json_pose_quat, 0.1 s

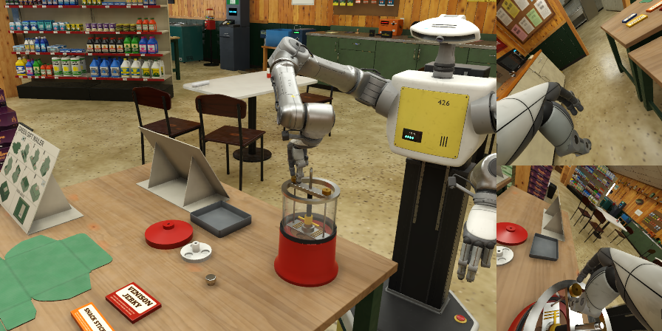R 581 -223 295, 1 0 -100, -63 -78 0, 19, tips 15 26 134, 17 76 135, 7 47 80, -11 44 71. L 599 273 204, 0 0 -100, -98 -17 0, 56, tips 13 -15 134, 26 -87 135, 7 -87 135, -11 -43 72. Base. Camera 1569 411 794, -72 -59 -37, -64 77 0
{"right": {"position": [0.581, -0.223, 0.295], "rotation": [0.001, 0.943, -0.331, 0.005], "gripper": 0.019, "thumb": [0.015, 0.026, 0.134], "index": [0.017, 0.076, 0.135], "middle": [0.007, 0.047, 0.080], "ring": [-0.011, 0.044, 0.071]}, "left": {"position": [0.599, 0.273, 0.204], "rotation": [0.002, -0.766, 0.643, 0.001], "gripper": 0.056, "thumb": [0.013, -0.015, 0.134], "index": [0.026, -0.087, 0.135], "middle": [0.007, -0.087, 0.135], "ring": [-0.011, -0.043, 0.072]}, "base": [0.000, 0.000, 0.000]}

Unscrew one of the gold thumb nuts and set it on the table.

{"right": {"position": [0.580, -0.224, 0.295], "rotation": [0.000, 0.837, -0.547, 0.001], "index": [0.017, 0.075, 0.135]}, "left": {"position": [0.600, 0.273, 0.204], "index": [0.026, -0.086, 0.135], "ring": [-0.011, -0.044, 0.071]}}
